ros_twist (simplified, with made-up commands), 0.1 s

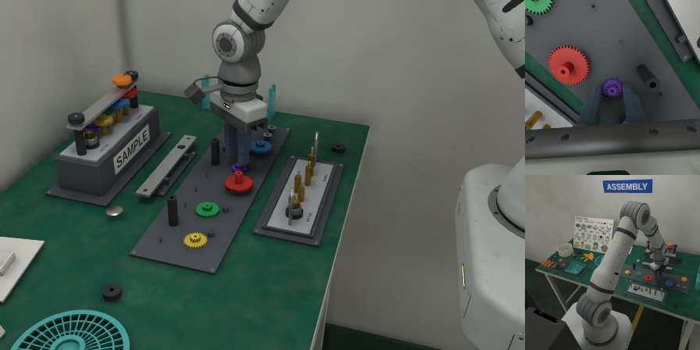R 561 -154 35, 0 0 -100, 80 -60 0, 27. Base. Camera 307 709 568, 19 -82 -54, -97 -25 3

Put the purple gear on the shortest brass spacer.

twist: {linear: {x: -0.001, y: 0.001, z: -0.028}, angular: {x: 0.00, y: 0.00, z: 0.00}}
gripper: {position: 0.027}
cmd_vel: {linear: {x: 0.000, y: 0.000}, angular: {z: 0.00}}
